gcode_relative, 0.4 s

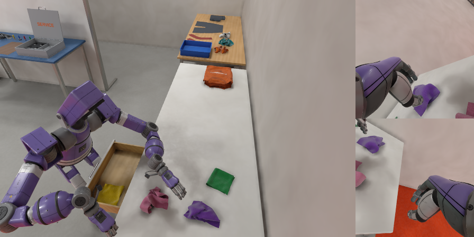R 533 -223 933, 0 0 -100, 100 0 0, 22, tips 15 28 124, 21 65 125, 4 66 125, -12 66 122. L 690 107 902, 61 0 -79, -76 30 -58, 41, tips 15 -19 124, 21 -76 125, 4 -76 125, -12 -75 121. Base. Camera 997 -383 1956, -42 63 -66, 83 56 2

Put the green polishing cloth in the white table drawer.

T1 G91 G1 X0.0 Y0.0 Z0.0 A0.0 B0.0 C0.0 S22.3
T2 G91 G1 X1.1 Y48.3 Z0.2 A-2.6 B1.6 C3.0 S37.0
T2 M100 (thumb) -0.3 5.9 0.1
T2 M100 (index) 0.0 -0.6 0.0
T2 M100 (middle) 0.0 1.3 0.0
M100 (base) 0.3 0.1 0.0
